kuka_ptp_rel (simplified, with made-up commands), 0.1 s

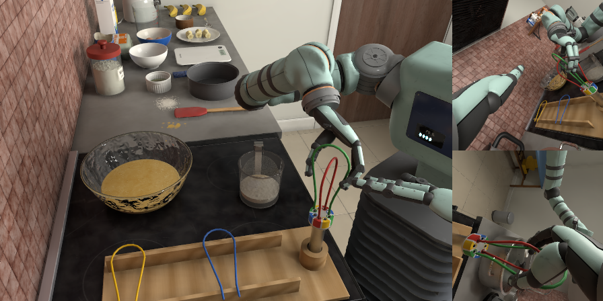R joints 74 48 -28 117 108 -83 -22, 479 -32 230, 65 25 -72, -33 94 2, 49, tips 12 8 105, 17 70 106, 3 68 105. L joints 74 59 -23 90 136 -81 -3, 542 139 282, 14 -45 -88, -27 84 -47, 24, tips 47 -87 62, 22 -118 84, 3 -130 85. Torso joints 227. Base. Camera 927 267 657, -49 -64 -59, -79 61 0

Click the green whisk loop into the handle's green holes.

R: PTP_REL {A1 -0.78, A2 -0.09, A3 -0.22, A4 0.45, A5 -0.97, A6 0.40, A7 0.01}
R: GRIP(34.3)
L: GRIP(24.2)
